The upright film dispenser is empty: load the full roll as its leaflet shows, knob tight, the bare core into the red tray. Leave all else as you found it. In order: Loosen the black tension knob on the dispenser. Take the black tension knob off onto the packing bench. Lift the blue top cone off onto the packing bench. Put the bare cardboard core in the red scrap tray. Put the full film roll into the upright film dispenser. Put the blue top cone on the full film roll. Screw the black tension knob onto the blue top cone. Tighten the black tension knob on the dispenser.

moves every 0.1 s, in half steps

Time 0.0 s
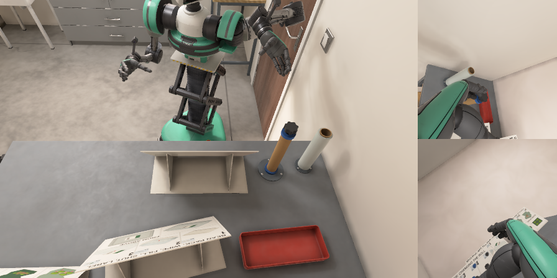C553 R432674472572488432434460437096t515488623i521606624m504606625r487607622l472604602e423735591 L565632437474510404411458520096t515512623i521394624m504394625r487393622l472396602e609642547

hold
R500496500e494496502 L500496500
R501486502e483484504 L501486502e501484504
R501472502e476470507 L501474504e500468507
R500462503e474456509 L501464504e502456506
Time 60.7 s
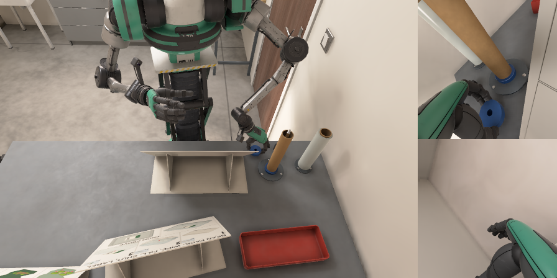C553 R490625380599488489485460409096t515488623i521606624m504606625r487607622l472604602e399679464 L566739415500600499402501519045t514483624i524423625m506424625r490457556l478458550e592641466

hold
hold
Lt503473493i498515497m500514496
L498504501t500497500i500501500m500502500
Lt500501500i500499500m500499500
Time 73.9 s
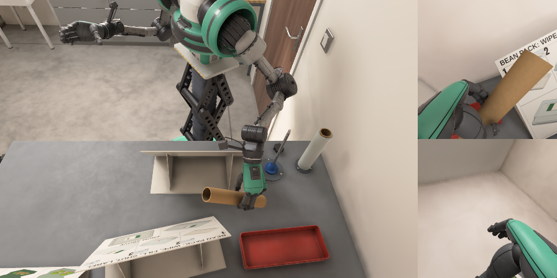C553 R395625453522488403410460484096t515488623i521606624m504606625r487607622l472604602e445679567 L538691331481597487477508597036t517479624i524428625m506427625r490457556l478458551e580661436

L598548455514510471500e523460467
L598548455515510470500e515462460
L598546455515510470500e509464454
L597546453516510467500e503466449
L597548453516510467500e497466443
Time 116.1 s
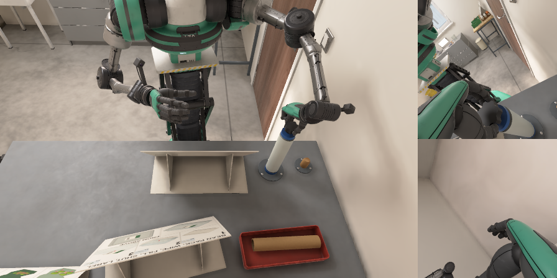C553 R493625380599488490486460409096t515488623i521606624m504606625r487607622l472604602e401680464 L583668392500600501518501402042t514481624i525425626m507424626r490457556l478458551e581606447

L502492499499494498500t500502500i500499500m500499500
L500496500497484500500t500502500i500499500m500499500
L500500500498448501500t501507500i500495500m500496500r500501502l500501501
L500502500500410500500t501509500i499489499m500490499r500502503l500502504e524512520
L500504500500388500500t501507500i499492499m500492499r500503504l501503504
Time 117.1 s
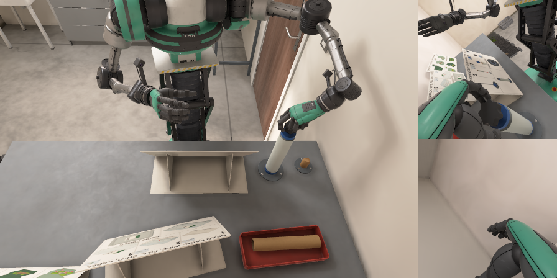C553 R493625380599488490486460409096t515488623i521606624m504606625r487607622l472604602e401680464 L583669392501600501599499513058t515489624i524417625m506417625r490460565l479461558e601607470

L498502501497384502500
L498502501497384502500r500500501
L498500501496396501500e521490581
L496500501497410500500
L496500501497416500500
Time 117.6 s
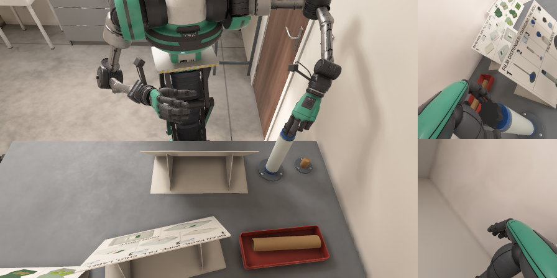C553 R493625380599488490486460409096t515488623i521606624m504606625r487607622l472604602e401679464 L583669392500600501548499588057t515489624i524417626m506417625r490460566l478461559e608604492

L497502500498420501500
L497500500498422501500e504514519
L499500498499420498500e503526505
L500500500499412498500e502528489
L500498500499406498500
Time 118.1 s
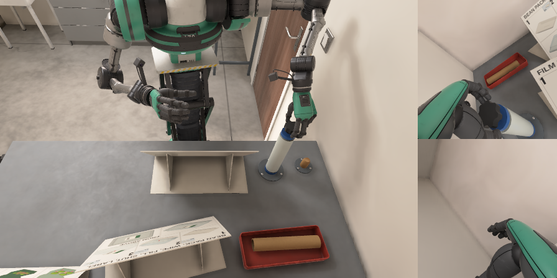C553 R493625380599488490486460409096t515488623i521606624m504606625r487607622l472604602e401680464 L583670393499600500475500597057t515489624i524417626m506417625r490460566l478461559e609608496

L500498500499396498500
L499498498499388498500
L499500498502384499500
L499500498502384499500e460484396
Re496500498 L497500500502384499500
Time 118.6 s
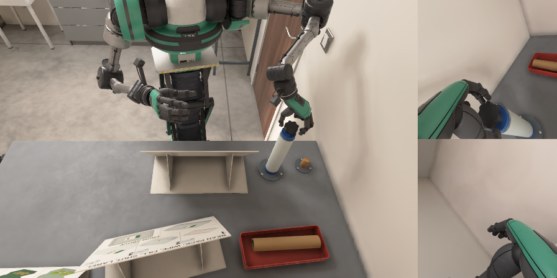C553 R493625380599488490486460409096t515488623i521606624m504606625r487607622l472604602e401680464 L583670392499600499405500530057t515489624i524417626m506417625r490460566l478461559e603605476

L498498501502384499500
L497498502504384499500e444500410
L495502503504384499500e437478417
L497500502503384500500e434460431
L498496501500386500500e442478443
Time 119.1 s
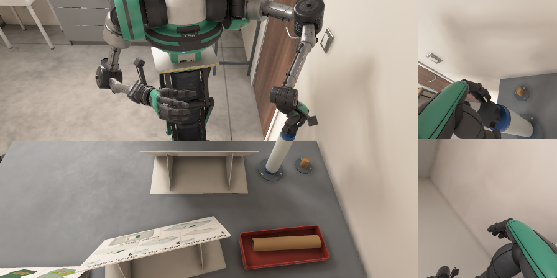C553 R493625380599488490486460409096t515488623i521606624m504606625r487607622l472604602e400679464 L583670392500600499426500432057t515489624i524417626m506417625r490460566l478461559e589601455

L497496500500420500500
L498498501503466500500
hold
hold
hold
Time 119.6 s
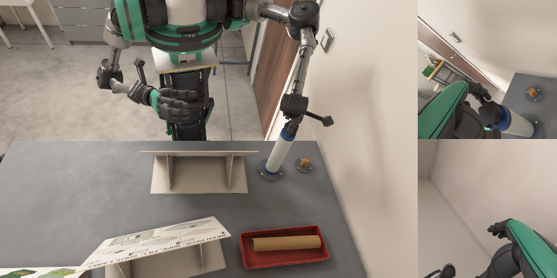C553 R493625380599488490486460409096t515488623i521606624m504606625r487607622l472604602e401680464 L583670393500600500446500416057t515489624i524417626m506417625r490460566l478461559e584601451

hold
L498496501t500495500i500504500m500504500
L500494500500502500500t500489500i500510500m500510500
L500496500t500488500i500512500m500512500
Lt500489500i500512500m500512500
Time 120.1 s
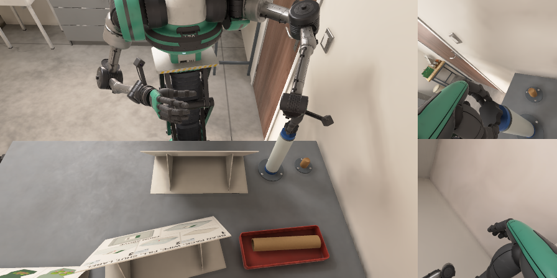C553 R493625380599488490486460409096t515488623i521606624m504606625r487607622l472604602e401680464 L583669393500600500445501416041t515481624i524425626m506425626r490460566l478461559e585601451

Lt500501500i499501499m500501499
L499500498500508500500t501484497i498508498m500507497r500500499l501500499
L499502498500546500500t503466489i498516496m500515494r500500497l501500497
L500500500500586500500t504456482i498523494m499521492e527470535
L500500500500608500500i498523493r500500497l501500497
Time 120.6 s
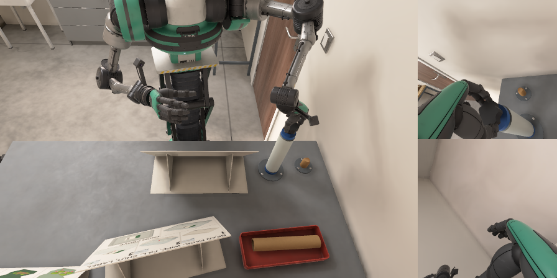C553 R493625379599488490486460409096t515488623i521606624m504606625r487607622l472604602e400680464 L582669393500600500416500446038t515478624i524426625m505426625r490460563l479461557e587598454

L502500499500612500500t505457482i497525493m500524491r500500497l501499498
L502502499501614502500l501499498e547480570
L502502499501614502500r500500497l500500498
L502504499500614500500e558520592
L500504497500614500500t506456481r500499497l500500498
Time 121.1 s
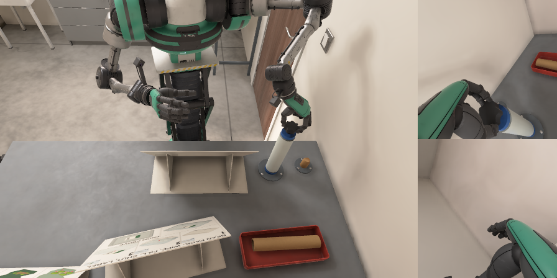C553 R493625380599488490486460409096t515488623i521606624m504606625r487607622l472604602e400679463 L582669393500600500411500546037t514479624i525427625m507427625r490460559l479461553e600596473

L500504497500614500500
L500504497500612500500
L500506497501606502500r500499498l500499499
L500506497501600502500
L500506497501592502500
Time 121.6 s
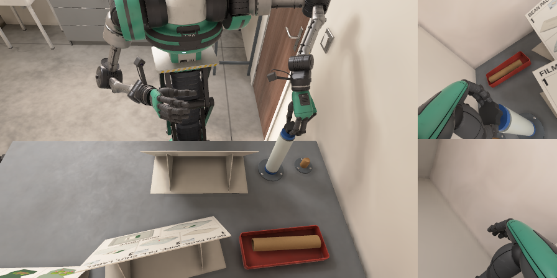C553 R493625380599488490486460409096t515488623i521606624m504606625r487607622l472604602e400679464 L583669393501600501488500599037t514480624i525428625m507427625r490458556l479459551e608604495

L500506497501586502500r499499499l500499499
L500506497501582502500
L502506499501582502500
L502506499502584503500e498522470
L500504497502588503500e496534456
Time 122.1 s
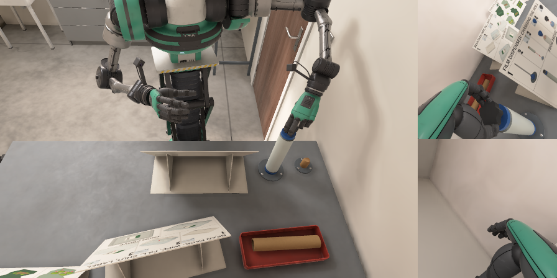C553 R493625380599488490486460409096t515488623i521606624m504606625r487607622l472604602e400679464 L583669393501600500560499580038t516480624i525428625m507428625r490457556l478458551e608607494

L500504497502598503500
L500504497502610503500
L500502497504614502500
L500502497504616502500
L500500497503616500500e442502391
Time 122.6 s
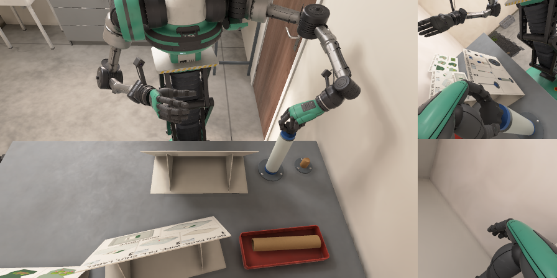C553 R493625380599488490486460409096t515488623i521606624m504606625r487607622l472604602e401680464 L583669392500600499600499493037t517479624i525427625m507427625r490457556l478458551e602613472

L502500499503614500500
L502498499503614500500e430494405
L502498499504614499500
L502496499503616498500e437480435
L502496499504604499500e449468455
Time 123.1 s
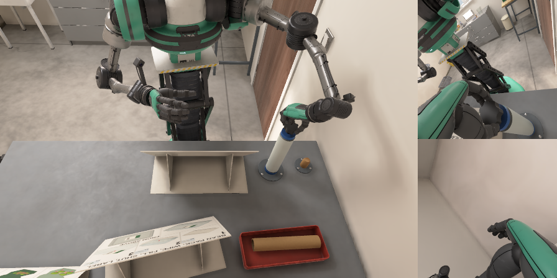C553 R493625380599488490486460409096t515488623i521606624m504606625r487607622l472604602e400679464 L583669392500600499545499411037t517479624i525427626m507427625r490457556l478458551e586611451

L502494499503564500500
hold
hold
hold
Lt502467489i498517495m499516494
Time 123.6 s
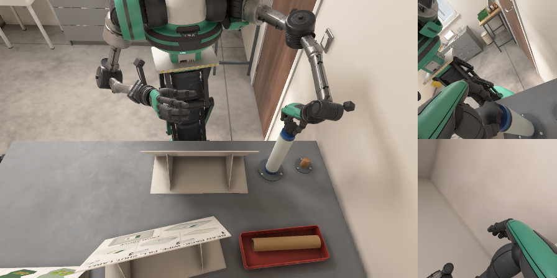C553 R493625380599488490486460409096t515488623i521606624m504606625r487607622l472604602e400679464 L583669393499600500527500404038t516479624i525427626m507427625r490457556l478458551e583608448

L500494497502496499500t501490498i499505499m500505499
Lt500501500i500499500m501500500
L502496499500496500500t501502500i500499500m501500500
L500496500500494500500t501502500i500499500m500499500
L500496500500484500500t501502500i500499500
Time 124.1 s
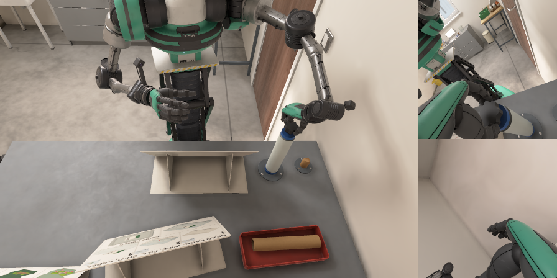C553 R493625380599488490486460409096t515488623i521606624m504606625r487607622l472604602e400679464 L583669392500600500531500405043t516481624i525423626m507423626r490457556l478458551e583608448

L500498500500446500500t500507500i499495500m500496499r500501502l500501501
L500502500500408500500t499510500i499490500m500490499r500501504l500501503e531508527
L500504503501390502500t499507500i499493500m500490499l501502506
L500502503500386503500t499503500i500498500m500496500r500501506e563498565
L500500503498386501500i500502500m500502500l500500502
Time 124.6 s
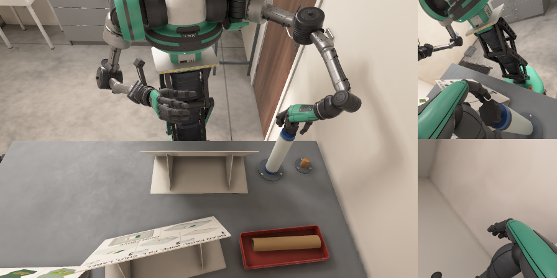C553 R493625379599488490486460409096t515488623i521606624m504606625r487607622l472604602e401679464 L583669392501600500592499460061t515490624i524416626m507414625r490459562l479461556e592609457

L498500504498384501500t500499500m500504500r500499503l500500502
L497498502500384503500r500500502e560492605
L497500502500384503500r500500502
L496500501498384501500l501500502
L496500501497386502500e527490594
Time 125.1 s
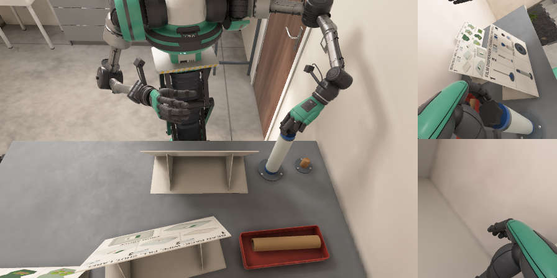C553 R493625380599488490486460409096t515488623i521606624m504606625r487607622l472604602e401680464 L583670392502600501581498559058t515489624i524417626m507417625r490459565l479461559e606607483

L496500501497398502500r500501501
L497498502498410501500
L497500500498418501500
L497500500498420501500
L497500500500422500500e503508510
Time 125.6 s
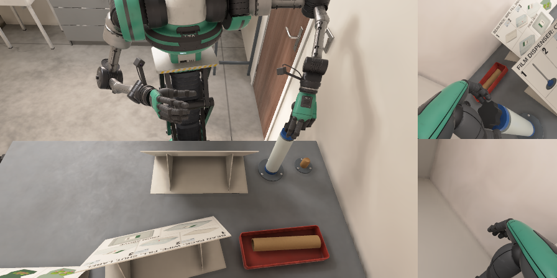C553 R493625380599488490486460409096t515488623i521606624m504606625r487607622l472604602e401680464 L583670393500600500515500599058t515489624i524417626m507417625r490460566l479461559e609605496

L500498500500418500500
L502500499499410498500
L500498497499402498500
L499498498499394498500
L500498500500388497500
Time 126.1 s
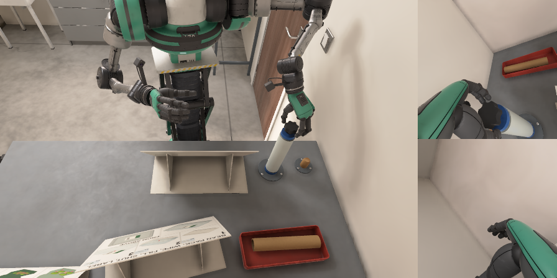C553 R493625380599488490486460409096t515488623i521606624m504606625r487607622l472604602e401680464 L583669393499600499435500576058t515489624i524417626m507417625r490460566l479461559e607604489

L500500500502386499500
L499500498502384499500
L498500501502384499500e451496400
L498498501503386498500
L498498501504386499500e445502419
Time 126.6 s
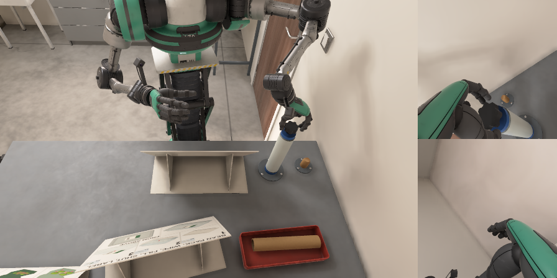C553 R493625380599488490486460409096t515488623i521606624m504606625r487607622l472604602e401679464 L583669392500600499402500482058t515489624i524417626m507417625r490460566l479461559e597603465

Re497500500 L497500502503386500500e441488427
L497500502503386500500e440480437
L497494502503394500500e447482449
L497496502501432502500
L498498501500474500500
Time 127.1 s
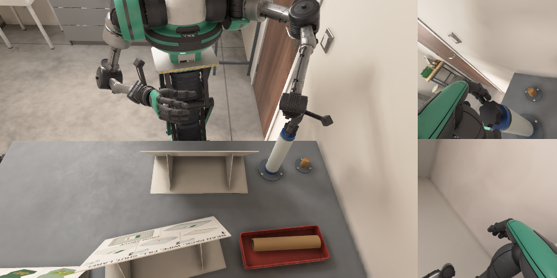C553 R493625379599488490486460409096t515488623i521606624m504606625r487607622l472604602e400679464 L582669392500600500446500416058t515489624i524417626m507417625r490460566l479461559e585600451

hold
hold
hold
hold
Lt500494500i500505499m500506500
L500500500500502500500t500489500i500511499m500511500
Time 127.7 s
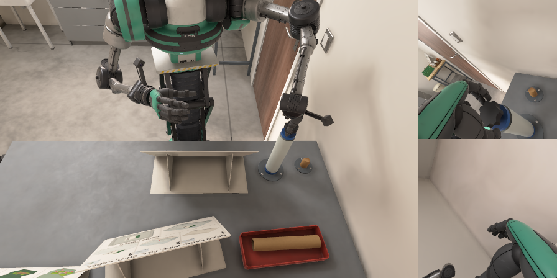C553 R493625380599488490486460409096t515488623i521606624m504606625r487607622l472604602e400679464 L582669393500600500446500416051t515486624i524420625m507420625r490460566l479461559e584601451

Lt500488500i500512500m500512500
L500498500t500489500i500512500m500512500
Lt500494499i499503500m500503499
L499500498500508500500t502476493i498510497m499510495r500499498l500500498
L500500497500546500500t504460485i497518495m499518492r500500497e509480513
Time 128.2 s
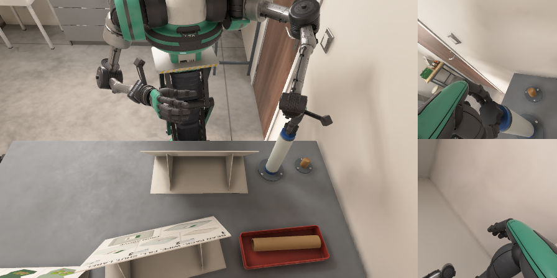C553 R493625380599488490486460409096t515488623i521606624m504606625r487607622l472604602e400679464 L582669393500600500441500419039t516480624i524426625m506426625r490460565l479461558e585601451

L502500499500586500500t504456482i498522493m499521491r500500497l501500497
L500500500500608500500t505456482i498525493m499524491r500500497
L502500499501614502500r500500497l501499498e543476558
L502502499501614502500t505457481m500524491r500500497l500500498
L502502499500614500500t505456481r500500497l500500498e555502581
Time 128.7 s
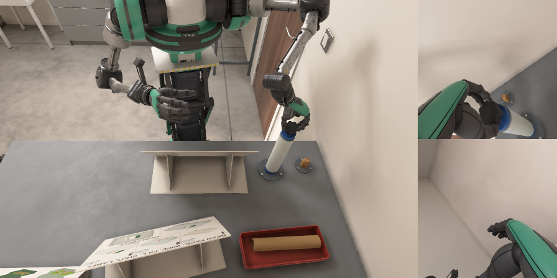C553 R493625380599488490486460409096t515488623i521606624m504606625r487607622l472604602e400679463 L583669393500600500400500505037t515479624i524427625m505427625r490460560l479460555e594594464

L500502497500614500500
L500504497500614500500i497523493r500499497l500499498e554536597
L500504497500614500500
L502504499500614500500
L500504497500606500500r500499499l500499498
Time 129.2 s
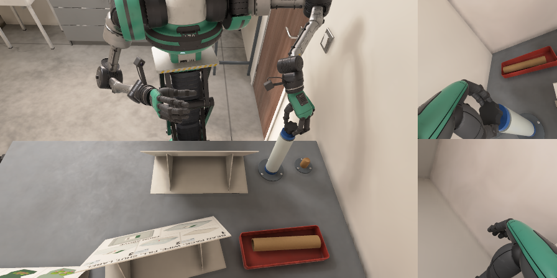C553 R493625380599488490486460409096t515488623i521606624m504606625r487607622l472604602e400679463 L583669393501600500454500589037t515479624i524427625m506427625r490459557l478459552e607602488

L500506497501598502500
L500506497501590502500
L500506497501584502500r499499499
L500506497501580502500
L500506497501580502500
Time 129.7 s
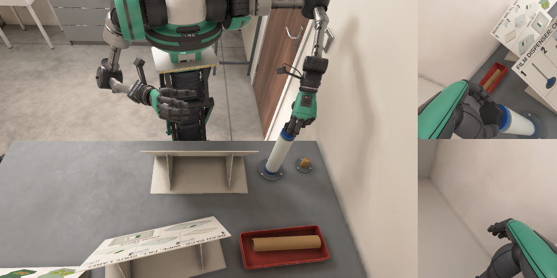C553 R493625380599488490486460409096t515488623i521606624m504606625r487607622l472604602e400679464 L583669393501600500530499595037t515480624i524428625m506427625r490458556l478458551e609606497

L500504497502582503500e499520474
L500504497502586503500e496530456
L500504497502596503500
L499504498502608503500
L499502498502614503500
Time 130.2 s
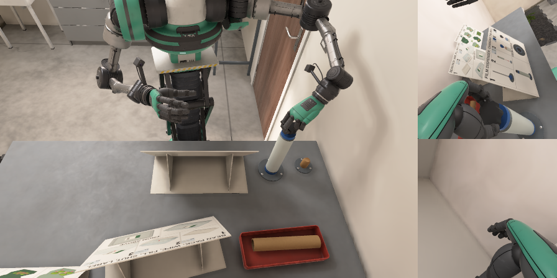C553 R493625380599488490486460409096t515488623i521606624m504606625r487607622l472604602e401680464 L583669392501600499592499538037t516480624i524427625m506428625r490458556l478458551e606611484

L500502497504616502500
L502500499503616500500e445506387
L500500500503614500500e435496391
L502498499503614500500
L502498499504616499500e428494416
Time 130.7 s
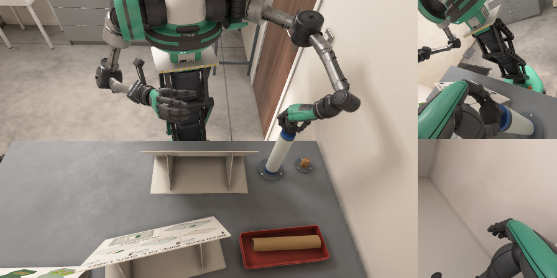C553 R493625380599488490486460409096t515488623i521606624m504606625r487607622l472604602e400679464 L583669392500600499580499439037t517479624i524426625m506427625r490458556l478458551e593612458

L502496499504616499500e433486433
Re502504499 L502494499503610498500e448472454
L502494499502572499500
L502494499502528499500
hold
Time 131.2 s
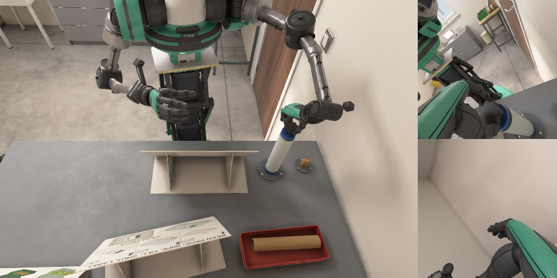C553 R493625380599488490486460409096t515488623i521606624m504606625r487607622l472604602e400679464 L583670392500600500527500404037t516479624i524427625m506427625r490458556l478458551e583609448

L503494498502500499500
L502494499
Lt503464487i497520495m500519493r500499500
Lt501485497i499508499m500508498
L502494499500496500500t500501500i500499500m500500501r500501500
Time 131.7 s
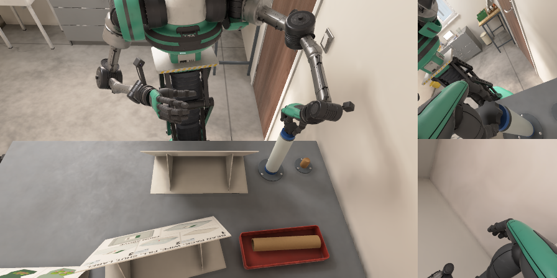C553 R493625380599488490486460409096t515488623i521606624m504606625r487607622l472604602e400679463 L583669392500600500527500404039t515479624i524426626m506426626r490457556l478458551e583608448

Lm500499500r500501500
L502496499500496500500t501502500i500499500m500499500
L500498500501494502500t501502500i500499500m500499499
L500498500501486502500t501505500i500496500m500497499r500500501l500500501
L500500500500452500500t500510500i500489500m500491499r500500503l500501503e509500506
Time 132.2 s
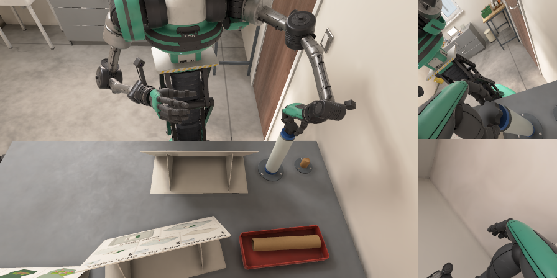C553 R493625380599488490486460409096t515488623i521606624m504606625r487607622l472604602e400679463 L583669392500600500536500407048t516484624i524421626m506421626r490458557l478459551e583609448

L498502501500412500500t500508500i499492500r500501503l501503504
L498502501500390500500t500504500i499497500m501496500r500501507l500501504
L500502503500386500500i500502500m501502500l500500502e563500568
L500500503498386501500l501500502
L500500503498384501500r500500502l501500502
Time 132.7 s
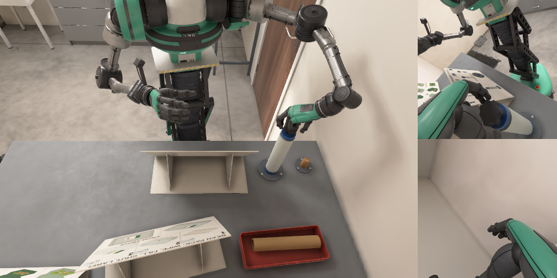C553 R493625380599488490486460409096t515488623i521606624m504606625r487607622l472604602e400679463 L583670392501600500597499478058t515490624i524416626m507417625r490459564l478460556e595609461

L498500501498384501500r500500502e561492606
L497500502497384502500t500499500l500500502
L497500502497386502500
L497500502497386502500e528492595
L497500500498396501500l500500501
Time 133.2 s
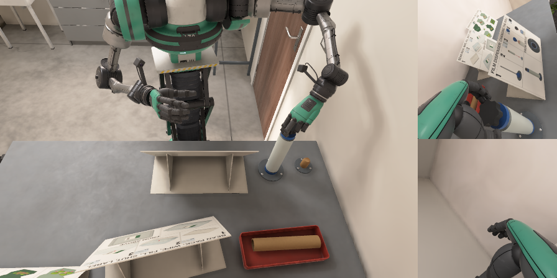C553 R493625380599488490486460409096t515488623i521606624m504606625r487607622l472604602e400679463 L583670393501600501569499572058t515489624i524417626m507417625r490459566l478461558e607607488

L496498501498410501500
L496500501498418501500
L497500500498420501500
L497500500497420500500e502504513
L500498500499418498500e500512497
